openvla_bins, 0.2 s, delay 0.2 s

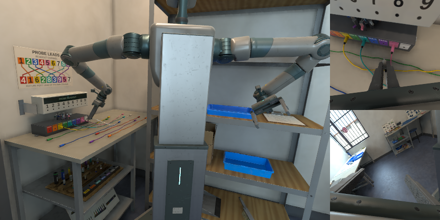R 500 43 829, -27 50 -83, -72 47 52, 128. L -583 59 1379, -53 83 16, -2 -20 98, 11. Base. Camera 1235, 4 -98 -20

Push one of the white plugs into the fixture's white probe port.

128 128 128 128 128 128 255 118 133 147 127 151 132 1 128 128 128
